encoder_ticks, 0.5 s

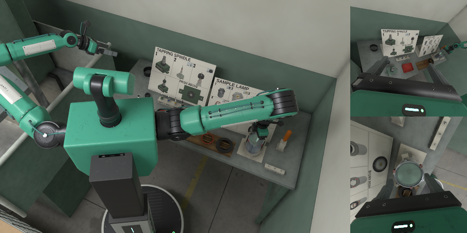R joints 19 115 -79 105 -70 31 73, 206 -703 971, -1 0 -100, -100 2 1, 85. L joints 126 45 -117 113 135 -28 173, 563 42 1346, 23 -78 -58, -85 -45 27, 110. Torso joints 791. Base. Camera -562 -188 2283, 59 -5 -81, -9 -100 -1
2264,3355,1149,3243,1255,2406,2875,85,3483,2555,719,3337,3581,1725,4013,110,791,0,0,2048

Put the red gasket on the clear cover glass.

2163,3407,1298,3433,961,2400,3187,90,3484,2553,719,3337,3581,1725,4014,110,791,0,0,2048
